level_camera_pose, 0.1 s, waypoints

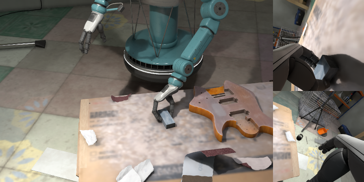R -198 699 1265, 0 100 0, -62 0 -78, 96, tips 15 -12 123, 21 106 124, 4 106 125. L 95 960 1098, 13 91 -40, 95 0 32, 34, tips 15 -23 124, 22 -72 125, 5 -72 125. Camera 1229, -2 60 80, 100 3 0
R450675566500600500438500422096t500500500i500500500m500500500 L524740525513591460595500532034t500500500i500500500m500500500

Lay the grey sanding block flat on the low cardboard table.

L524740525513591460595500531024t501498500i500501499m500500499
